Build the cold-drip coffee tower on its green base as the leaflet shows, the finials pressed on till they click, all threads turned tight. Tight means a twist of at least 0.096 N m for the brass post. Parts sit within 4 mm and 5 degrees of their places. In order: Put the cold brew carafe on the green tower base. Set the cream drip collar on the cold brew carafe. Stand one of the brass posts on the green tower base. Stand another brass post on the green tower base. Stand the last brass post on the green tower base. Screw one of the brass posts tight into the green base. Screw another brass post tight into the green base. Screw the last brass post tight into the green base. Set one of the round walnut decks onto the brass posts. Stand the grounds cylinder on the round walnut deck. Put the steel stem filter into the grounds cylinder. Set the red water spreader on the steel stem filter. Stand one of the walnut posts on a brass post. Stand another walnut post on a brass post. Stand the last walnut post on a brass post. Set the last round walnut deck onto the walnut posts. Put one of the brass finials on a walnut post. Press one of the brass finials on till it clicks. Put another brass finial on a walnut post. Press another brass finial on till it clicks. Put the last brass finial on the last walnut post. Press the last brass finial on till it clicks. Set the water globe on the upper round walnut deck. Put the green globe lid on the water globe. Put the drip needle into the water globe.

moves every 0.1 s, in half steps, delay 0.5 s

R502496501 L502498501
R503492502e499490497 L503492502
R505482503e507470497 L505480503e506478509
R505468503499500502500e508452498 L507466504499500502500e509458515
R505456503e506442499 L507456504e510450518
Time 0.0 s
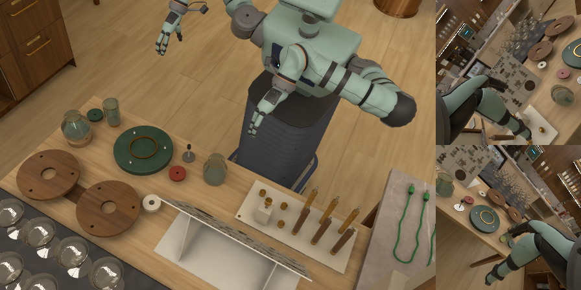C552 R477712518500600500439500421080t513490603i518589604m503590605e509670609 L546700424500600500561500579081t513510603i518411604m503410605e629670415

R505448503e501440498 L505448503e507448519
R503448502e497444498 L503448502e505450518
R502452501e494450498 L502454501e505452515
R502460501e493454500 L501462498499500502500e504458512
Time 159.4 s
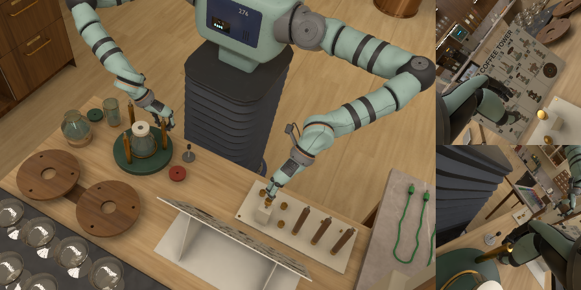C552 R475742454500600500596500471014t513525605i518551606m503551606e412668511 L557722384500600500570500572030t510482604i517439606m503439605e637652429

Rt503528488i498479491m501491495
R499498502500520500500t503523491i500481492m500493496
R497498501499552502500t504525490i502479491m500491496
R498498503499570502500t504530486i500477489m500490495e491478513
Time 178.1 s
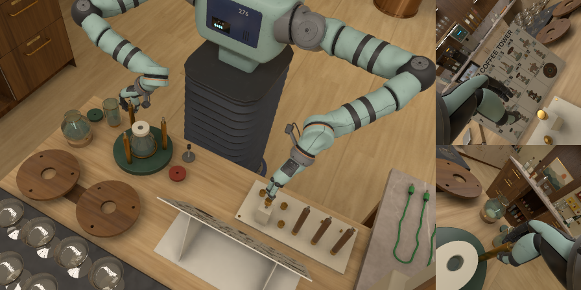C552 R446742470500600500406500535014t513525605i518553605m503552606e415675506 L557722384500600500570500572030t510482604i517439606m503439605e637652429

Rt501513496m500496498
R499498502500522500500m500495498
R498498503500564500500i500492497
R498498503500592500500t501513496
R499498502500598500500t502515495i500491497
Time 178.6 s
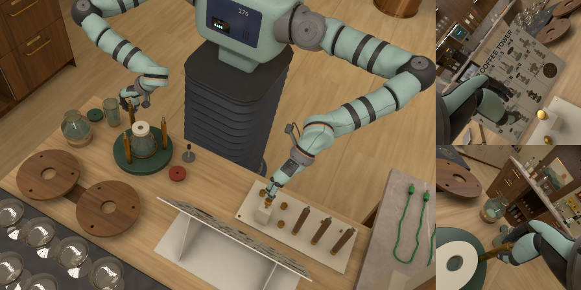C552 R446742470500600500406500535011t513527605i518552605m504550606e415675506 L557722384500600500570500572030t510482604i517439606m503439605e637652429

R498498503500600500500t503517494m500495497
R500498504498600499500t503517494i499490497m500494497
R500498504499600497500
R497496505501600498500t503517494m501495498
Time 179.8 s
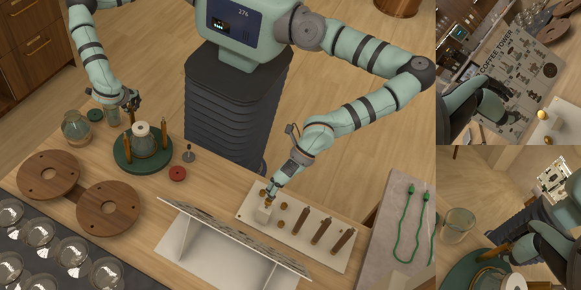C552 R446742470500600501560500580010t512527604i518551605m503549605e412668509 L557722383500600500570500572030t510482604i517439606m503439605e637652429

R501496506498600499500
R501498506500600500500
R502498504500594500500
R502498504498580499500
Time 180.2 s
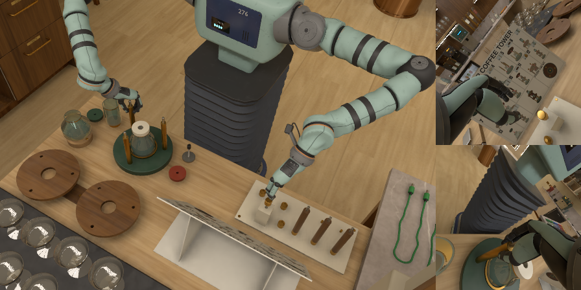C552 R446743470500600501599500515010t511527604i518551605m503549605e407668525 L557722384500600500570500572030t510482604i517439606m503439605e637652429

R504498505498570499500e500494526
R507498504500570500500e502538542
R507498504500578500500e506574554
R504498505498586499500e512580541
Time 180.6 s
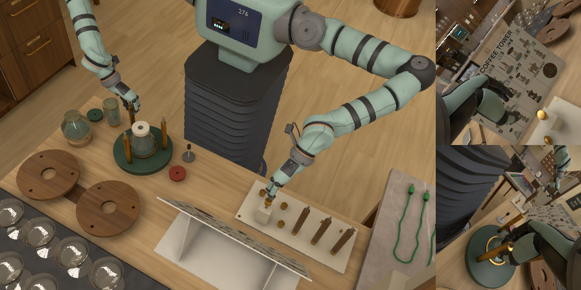C552 R446743470499600501582501442010t512528604i518551605m503549605e405663539 L557722384500600500570500572030t510482604i517439606m503439605e637652429

R505498503497594501500
R503496502499598502500
R503496499499600502500
R503496499499588502500
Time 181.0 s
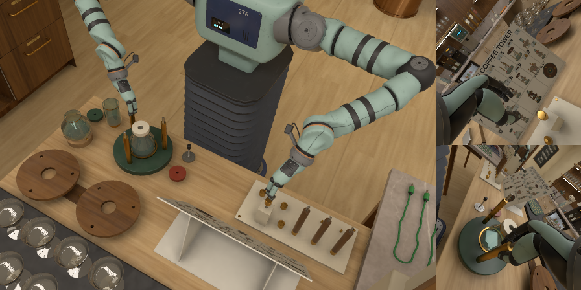C552 R446743470500600502538502407010t512527604i518551605m503549605e405663547 L557722383500600500570500572030t510482604i517439606m503439605e637652429

R503496499498548503500
R503496499498514503500
hold
hold
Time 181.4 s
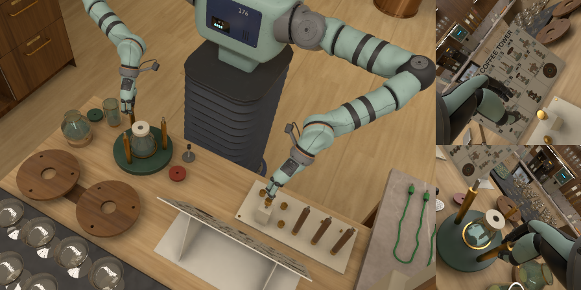C552 R446743470501600501467502406010t513528604i518552606m503549605e408680551 L557722384500600500570500572030t510482604i517439606m503439605e637652429

R502496501500496500500t503511497i499493498m500496499
R502496501500486500500t501503500i500498500m500499500
R503496502500450500500t500499500i500501500m500501500
R503498502500410500500t500499500i500501500m500502500
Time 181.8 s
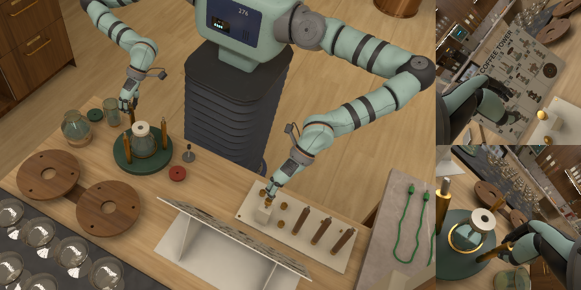C552 R446743470501600500439500421010t513528604i518551606m503549605e411690545 L557722384500600500570500572030t510482604i517439606m503439605e637652428

R502498504500394500500t500498499i500502499m500502499
R502496504500394500500t500498500i500503500m500502500
R502496504499406497500t500495500i500505500m501506500e486418481
R501496503499420497500t500496500i500504500m501506499
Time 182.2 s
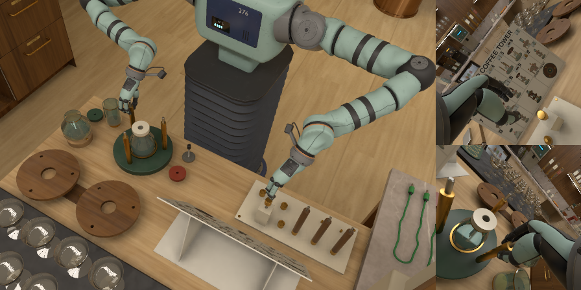C552 R446743470501600500447500415011t513527605i518552606m503549606e410689546 L557722384500600500570500572030t510482604i517439606m503439605e637652428

R497494501498426499500i500502500
R494496501498426499500t500499500m500501500
R497498501501424498500i499499500
R502496504501418498500
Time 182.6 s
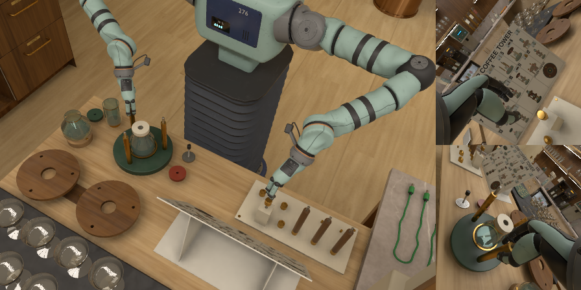C552 R447743470499600501522501403017t513525604i518555606m503553606e406673552 L557722384500600500570500572030t510482604i517439606m503439605e637652429

R502496504501404498500
R502498504501394498500
R502498501500392500500
R502498501502392501500
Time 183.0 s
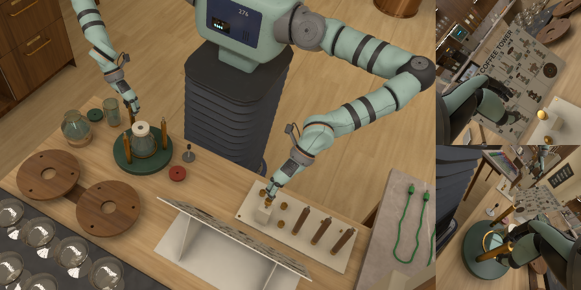C552 R445743470499600500572501431024t513521604i518558606m504558605e405662544 L557722384500600500570500572030t510482604i517439606m503439605e637652429

R502496501502390501500
R501496503502390501500e526502415
R501498503501392503500
R499498502501392503500
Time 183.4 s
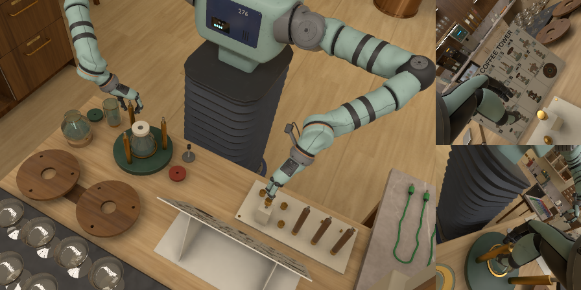C552 R446742470501600499600499497023t513521605i517557606m504557606e405668534 L557722384500600500570500572030t510482604i517439606m503439605e637652429

R499498502501390503500
R499498502501390503500
R501498503500390504500
R499498502498392503500
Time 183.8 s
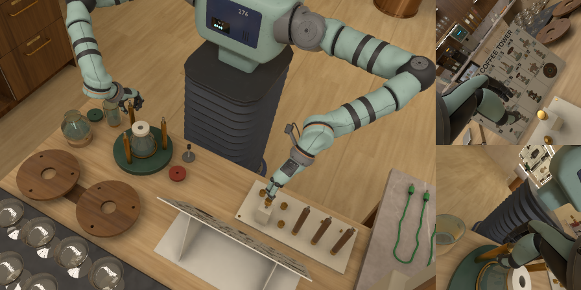C552 R446742470502600499569499572023t513521605i517557606m504557606e409671517 L557722384500600500570500572030t510482604i517439606m503439605e637652429

R499498502499392502500
R501498503499392502500
R500498500499392502500e495516516
R500498500499410502500
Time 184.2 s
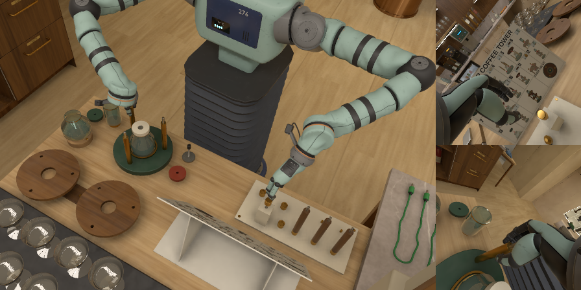C552 R446742470501600500493500600023t513521605i517557606m504557606e415671505 L557722384500600500570500572030t510482604i517439606m503439605e637652429

R501498503499452502500e494508513
hold
hold
hold
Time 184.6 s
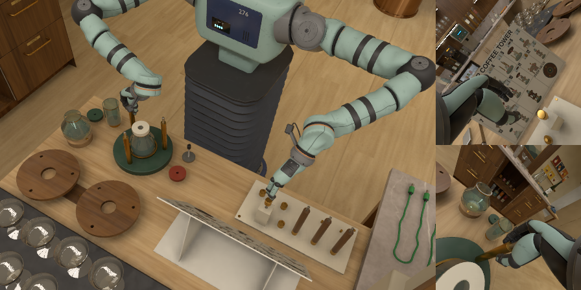C552 R446742470501600500422501562023t513521605i517557606m504557606e416673503 L557722384500600500570500572030t510482604i517439606m503439605e637652429

Rt500505500i500495500m500495500
Ri500494500m500494500
Rt500505500i500494500m500494500
Rt500505500i500494500m500494500
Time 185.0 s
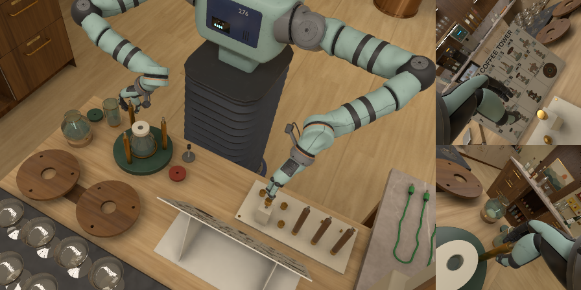C552 R446742470500600500406500534023t513521605i517557606m504557606e415675505 L557722384500600500570500572030t510482604i517439606m503439605e637652429

Rt500500499i500499500m500494500
Rm500496499
Rt501507498i500494498m500498498
Rt501514496i500489496m500497497
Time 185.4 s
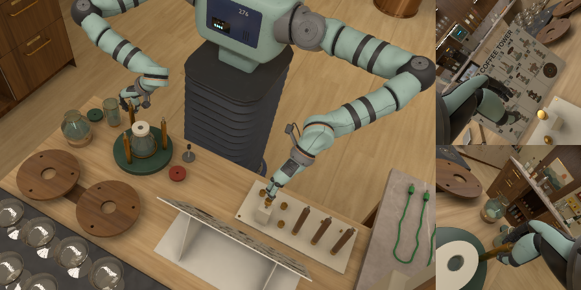C552 R446742470500600500406500535015t513525605i517553606m504553606e415674505 L557722384500600500570500572030t510482604i517439606m503439605e637652429

hold
hold
R501496503500516500500t501512497i499491497m500496499
R501496503500556500500
R499496502500586500500
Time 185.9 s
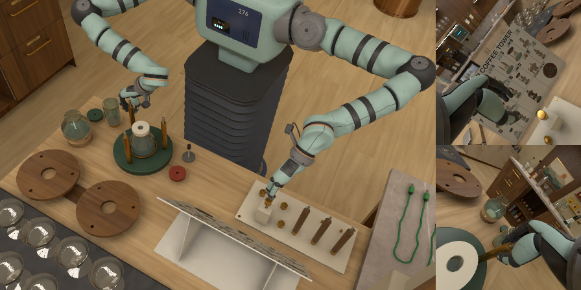C552 R446742470500600500406500535012t513526604i518551606m503550606e415674505 L557722384500600500570500572030t510482604i517439606m503439605e637652429

R499496502500598500500t502513496i499490497
R500496504500600500500t502515495i499489496m501495498
R500496504500600500500t503516495i499488496e495496508
R500496504501598498500
R500496504499598497500
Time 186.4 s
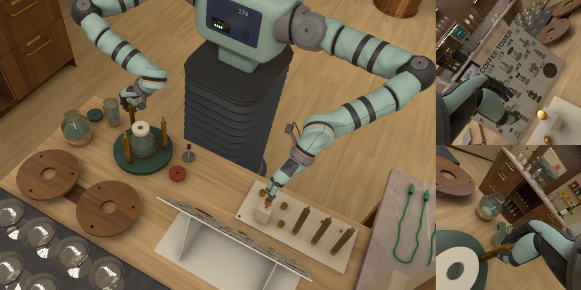C552 R446742470500600500415500552011t512527604i518550606m503549605e416672503 L557722384500600500570500572030t510482604i517439606m503439605e637652429

R500498504500598500500
R500496504500598500500
R500496504500598500500
R500496504498598499500
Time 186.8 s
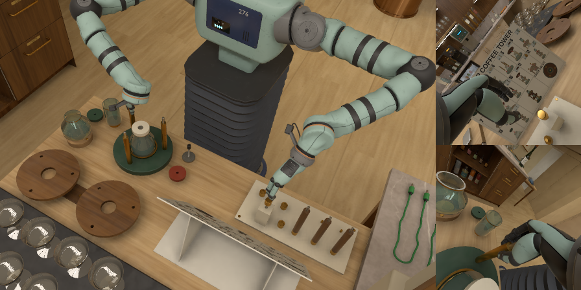C552 R446742470500600500475500597010t512527604i519550606m504549605e417668501 L557722383500600500570500572030t510482604i517439606m503439605e637652429

R501496506498598499500
R501496506500598500500e477492573
R501496506500600500500
R501496506498600499500
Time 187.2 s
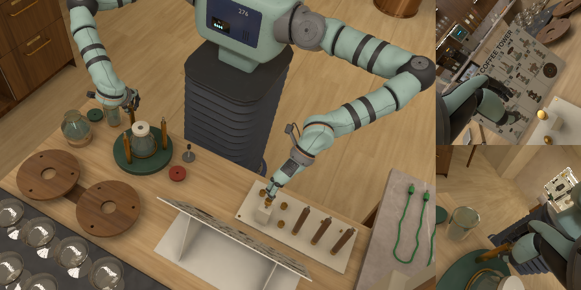C552 R446742470500600501550500587010t513527604i519550606m504549605e412668509 L557722384500600500570500572030t510482604i517439606m503439605e637652429

R502496504498598499500t504517494i498488495m500495497e490480567
R502496504497598501500
R500498504499592502500
R500498504500580500500
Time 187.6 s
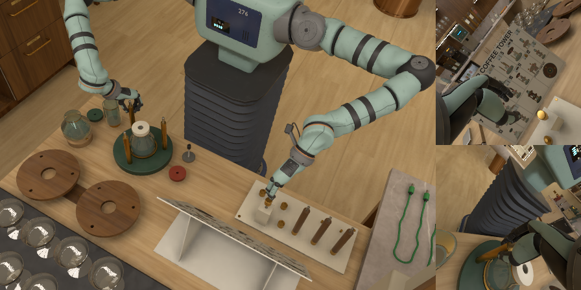C552 R446742470500600501596500528010t512527604i519550606m504549605e407668524 L557722384500600500570500572030t510482604i517439606m503439605e637652429

R504496505498568499500
R507496504498566499500e501520536
R507498504500572500500e505570555
R504496505499582502500e510582547
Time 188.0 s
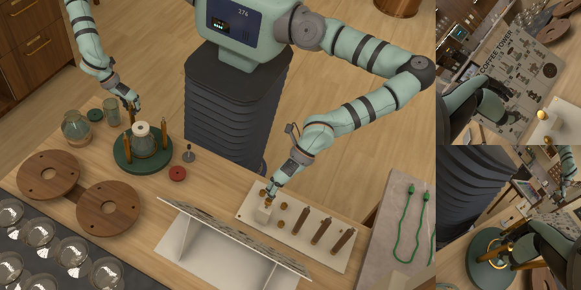C552 R446743470500600501588501452010t513527604i518550606m504549605e405663539 L557722384500600500570500572030t510482604i517439606m503439605e637652429

R502496504498590503500
R503496502498596503500
R502496501498600503500
R502496501498596503500
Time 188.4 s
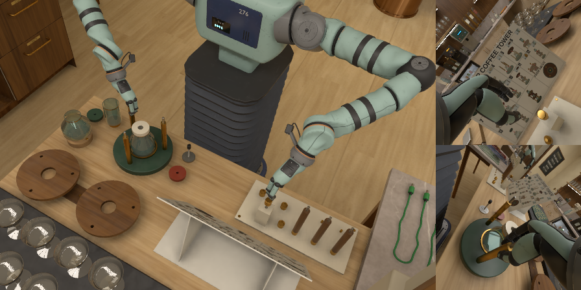C552 R446743470501600502548501412010t512527604i518550606m503550605e405661545 L557722383500600500570500572030t510482604i517439606m503439605e637652428

R502494501498560503500
R502494501498520503500
hold
hold
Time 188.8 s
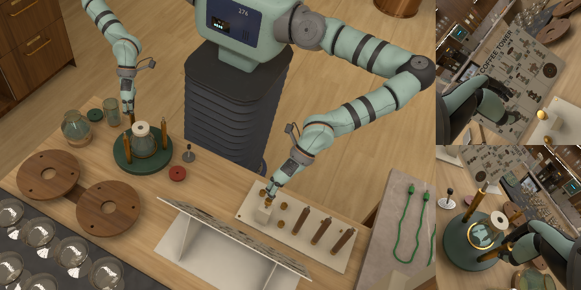C552 R446743470502600502481502402010t513528604i518551606m503550605e407678551 L557722384500600500570500572030t510482604i517439606m503439605e637652429

hold
hold
R502494501
R502492501
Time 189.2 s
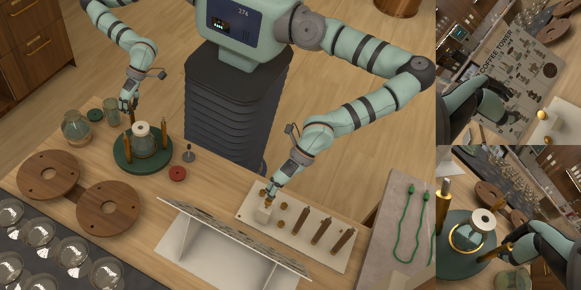C552 R446743470501600500439501421010t513528604i518551606m503550605e410690545 L557722384500600500570500572030t510482604i517439606m503439605e637652428

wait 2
R502494501500496500500t501509498i499492498m500497499
R502494501500486500500t500501500i500499500m500499500
R502494501500454500500t500499500i500501500m500501500
R503494502500418500500t500499500i500502500m500502500
R502496504500402500500t500499499i500503499m500503499
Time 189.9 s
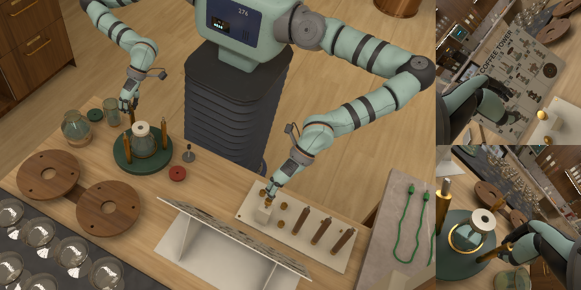C552 R446743470501600500439500421010t513527604i518551606m503550605e411690545 L557722384500600500570500572030t510482604i517439606m503439605e637652429

R501498506500400500500t500498500i500503500m500503500e484420514
R500498504499408497500t500496500i500505500m500505500
R499496502499416497500i500504500e489428472
R497494501499422497500
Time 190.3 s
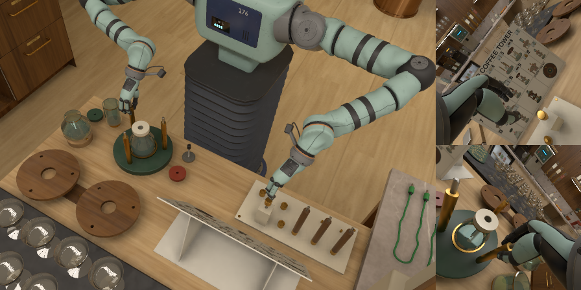C552 R446742470500600500454500411013t513526605i518552606m503551605e409686547 L557722384500600500570500572030t510482604i517439606m503439605e637652429

R497496501501426498500
R497498501500426500500
R501498503498416499500i500499500
R501496503499406497500e502526452
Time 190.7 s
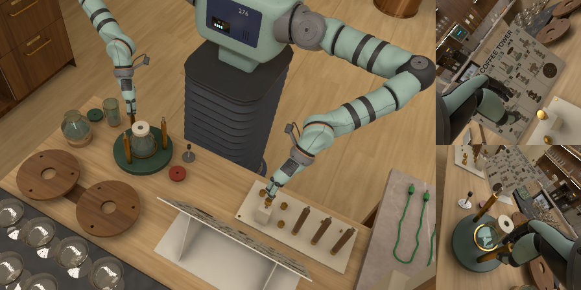C552 R447743470500600501525501403018t513524605i518555606m503555605e406670551 L557722384500600500570500572030t510482604i517439606m503439605e637652428

R501496503501400498500
R501498503503398499500
R502498501502398501500
R502498501502400501500e519510418
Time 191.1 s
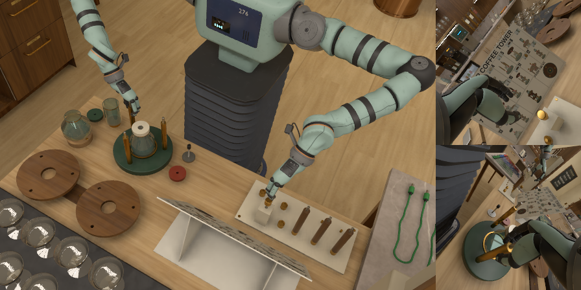C552 R446742470499600500575501433023t513521605i518558606m503558605e405662543 L557722384500600500570500572030t510482604i517439606m503439605e637652428

R501498503502400501500
R501496503501398503500
R499498502501398503500
R499498502501400503500
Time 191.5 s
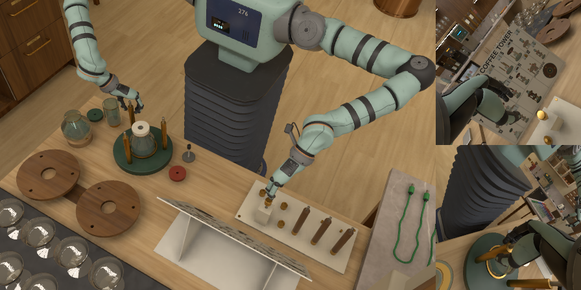C552 R446742470501600499600499502023t513521605i518557606m503558605e406668531 L557722384500600500570500572030t510482604i517439606m503439605e637652429

R499498502501400503500e526494448
R499498502501400503500
R499498502499400502500
R499498502499398502500
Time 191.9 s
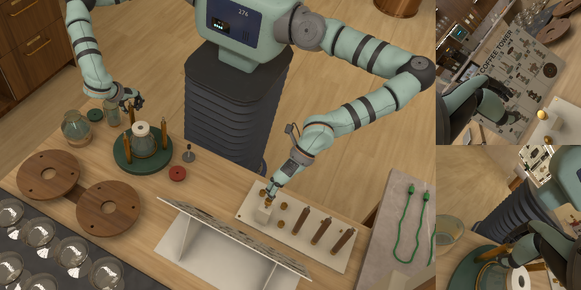C552 R446742470501600499570500571023t513521605i518557606m503558605e410669514 L557722384500600500570500572030t510482604i517439606m503439605e637652429

R499498502498400503500
R501498503499404502500
R501498503499434502500
hold
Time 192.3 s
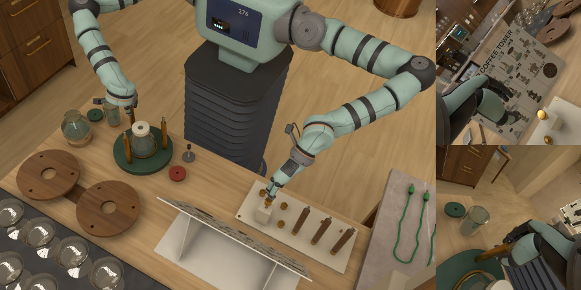C552 R446742470501600500501500600023t513521605i518557606m503558605e415669503 L557722384500600500570500572030t510482604i517439606m503439605e637652429

hold
R499498502500500500500
R499498502
hold
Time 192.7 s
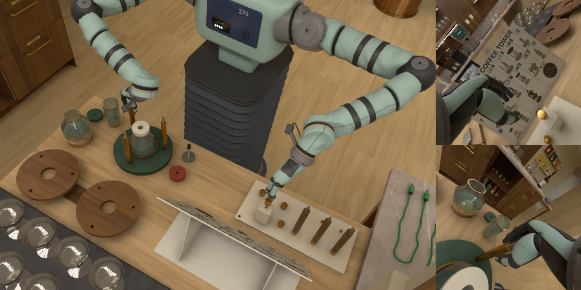C552 R446742470501600500431501572023t513521605i518557606m503558605e417671502 L557722384500600500570500572030t510482604i517439606m503439605e637652429

hold
hold
R498498503
R498500503
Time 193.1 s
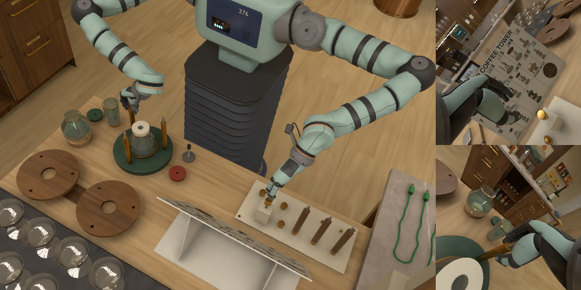C552 R446742469501600500423500564023t513521605i518557606m503558605e417671502 L557722384500600500570500572030t510482604i517439606m503439605e637652429

R498500503
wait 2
Rt500502500i500498500m500498500
Rt500505500i500494500m500495500
Rm500495500
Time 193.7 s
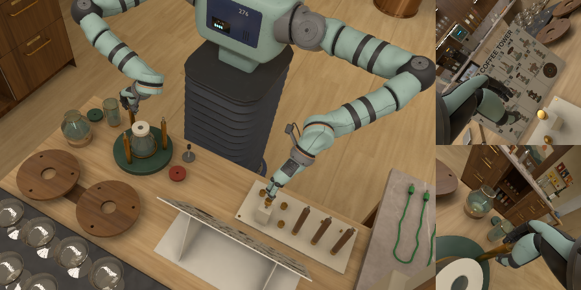C552 R446742470501600500423500564023t513521605i518557606m503558605e417672502 L557722384500600500570500572030t510482604i517439606m503439605e637652429

Rt499505500i500494500m500495500
Ri500495500m500495500
Rt499500500i500499500m500495500
Ri500499499m500494500
Rt501509497i499492497m500498498
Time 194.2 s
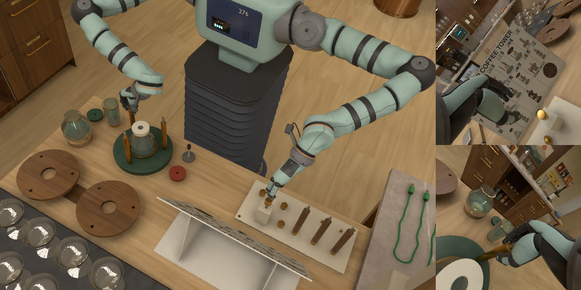C552 R446742470501600500423500564018t513524605i518554606m503555605e416672502 L557722384500600500570500572030t510482604i517439606m503439605e637652429

Rt502519494i499486495m501496497
Rt502522492i499485495m501495497
R501498503500504500500
R501498503500536500500
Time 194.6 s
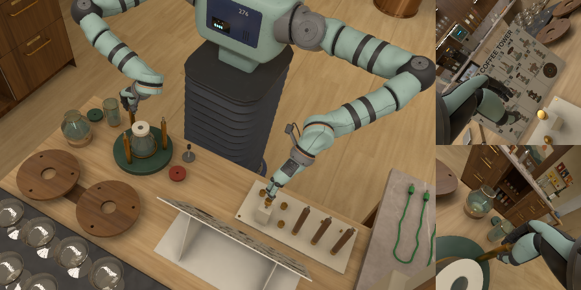C552 R446742470501600500423500564013t513525605i518551606m503550606e416672502 L557722384500600500570500572030t510482604i517439606m503439605e637652429

R500498504500576500500i499485494m500494497
R500498504500594500500t503522492i499484494m500493497
R500498504500600500500t503524490i499483493m500492496
R500498504501600498500t504527489i498481492
R500496504501600498500t505527488m501492496
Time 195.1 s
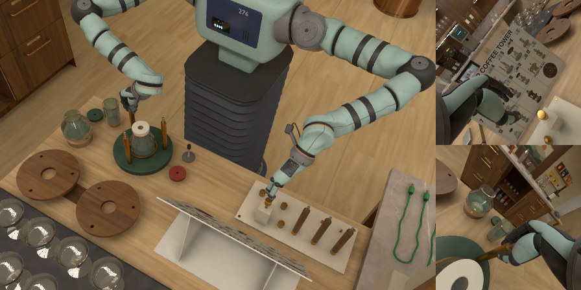C552 R446742470501600500424500565010t513527604i518550606m504550605e417672502 L557722384500600500570500572030t510482604i517439606m503439605e637652429

R500496504500600500500t506527488i496483492
R501496506498598499500
R501496506498598499500
R502496504500600500500
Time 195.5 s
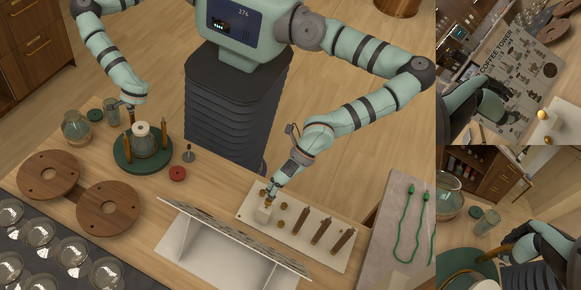C552 R446742470500600500481500598009t511527604i519549606m503549605e416668502 L557722383500600500570500572030t510482604i517439606m503439605e637652429

R502496504500600500500
R501496503498600499500t508527488
R502496501498600499500
R501496503498598499500
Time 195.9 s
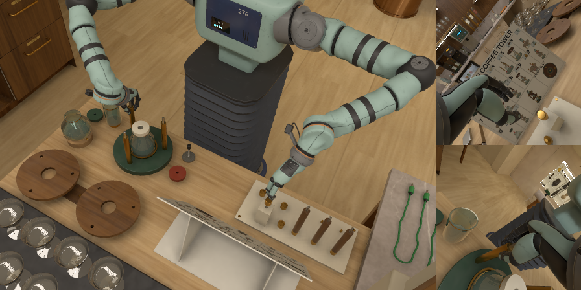C552 R445742470500600500555500583009t510527604i518549606m504549605e412668510 L557722384500600500570500572030t510482604i517439606m503439605e637652429

R501496503498598499500e491474566
R501498503499600502500
R501498503499588502500
R501498503498574499500
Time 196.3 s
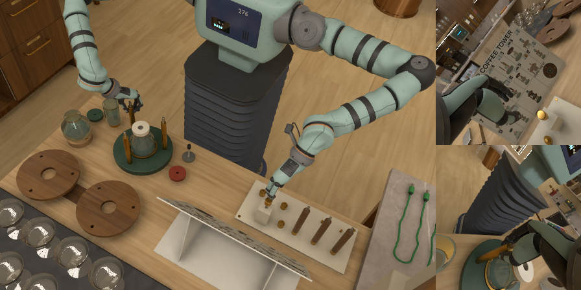C552 R446743470500600501598500520009t511527604i517549606m504550605e407668526 L557722384500600500570500572030t510482604i517439606m503439605e637652429

R502498504498566499500e500496526
R506498506500568500500e503540544
R504498505500576500500e506564546
R502498504499582502500
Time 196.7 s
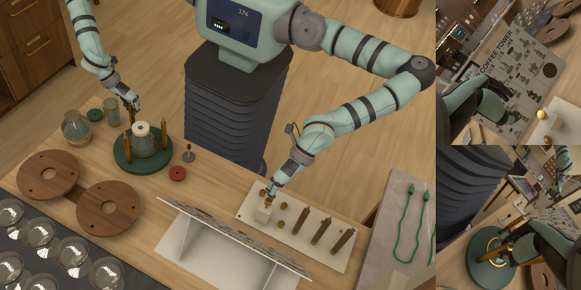C552 R446743470500600501584501445010t513528604i517550606m504550605e405663540 L557722384500600500570500572030t510482604i517439606m503439605e637652429

R502498504500592504500
R502496501500598504500
R500496500499600502500
R499496502499586502500i499480491m500489495
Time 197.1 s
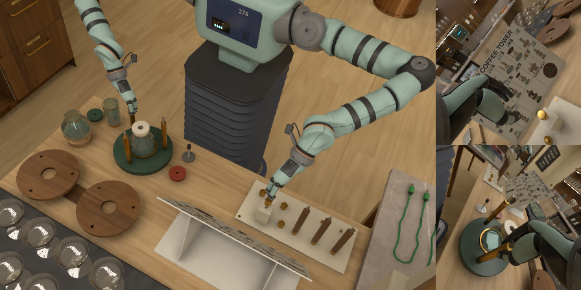C552 R446743470501600501542501409010t513528604i517550606m504550605e405664547 L557722383500600500570500572030t510482604i517439606m503439605e637652429

R499496502498546503500
R498496503
Rt512526489i497483492
hold
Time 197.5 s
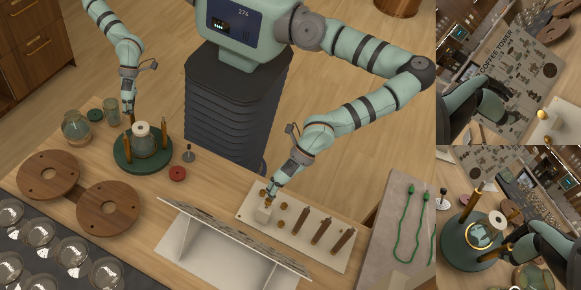C552 R446743470501600501474502403010t510528604i517550606m504551605e407679549 L557722384500600500570500572030t510482604i517439606m503439605e637652429

Rt508516495i498489496m500493497
R498496503502496501500t502503499i502497499m500499499
R497496505502478501500t501500500i503499500m500501500
R500496504500444500500t500499500i501501500m501502500
